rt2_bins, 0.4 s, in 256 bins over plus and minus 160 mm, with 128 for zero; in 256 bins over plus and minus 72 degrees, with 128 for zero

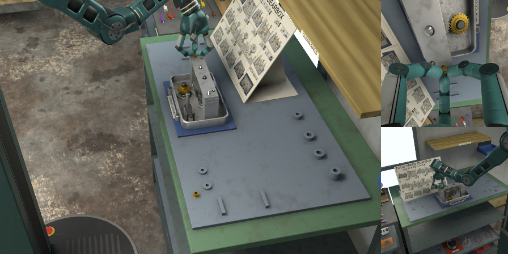R 530 219 1001, 1 1 -100, -73 68 0, 7, tips 0 -13 136, 11 7 137, -8 5 133. Base. Camera 258 -1169 1941, 13 73 -66, 98 -19 -1

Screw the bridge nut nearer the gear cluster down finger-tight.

0 128 128 136 129 128 81 238 128 128 128 128 128 128 127 129 129 128 128 128
